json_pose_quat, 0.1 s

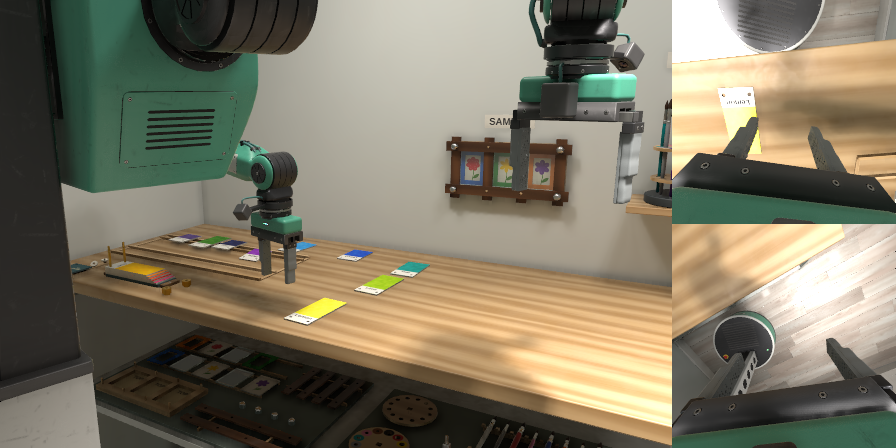R 363 -450 321, 0 0 -100, 0 -100 0, 110. L 384 154 74, 0 0 -100, -3 100 0, 68. Base. Camera -257 -757 424, 64 73 -22, 75 -66 -1
{"right": {"position": [0.363, -0.450, 0.321], "rotation": [0.001, -1.000, 0.000, 0.001], "gripper": 0.110}, "left": {"position": [0.384, 0.154, 0.074], "rotation": [0.002, -0.015, 1.000, 0.002], "gripper": 0.068}, "base": [0.000, 0.000, 0.000]}

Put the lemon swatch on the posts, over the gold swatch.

{"right": {"position": [0.363, -0.450, 0.320]}, "left": {"position": [0.374, 0.096, 0.070], "rotation": [0.004, -0.085, 0.996, -0.001]}}
